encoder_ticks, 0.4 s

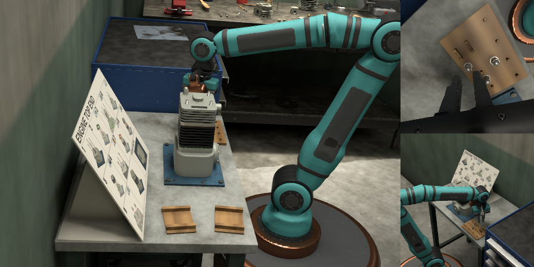R joints 21 -23 129 0 73 -84, 396 -125 74, 1 0 -100, -89 45 -1, 19. Camera 665 1305 728, -17 -88 -45, -98 15 9
2283,1791,3512,2052,2879,1091,19

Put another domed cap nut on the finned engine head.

2282,1797,3514,2050,2882,1077,19
